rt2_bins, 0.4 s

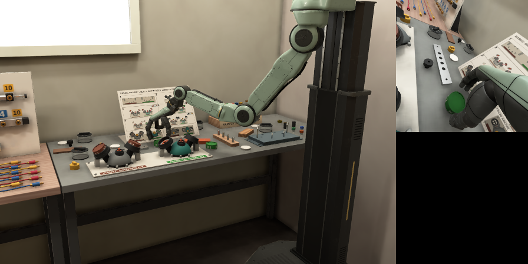R 504 -545 43, 0 0 -100, 68 -73 0, 76, tips 19 8 149, 31 103 150, 8 104 150, -13 49 80. Base. Camera 1129 1110 568, -44 -86 -27, -89 46 0

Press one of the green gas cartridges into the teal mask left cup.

0 128 128 116 128 128 129 127 128 137 128 128 119 128 128 120 128 128 128 128 128 128 128
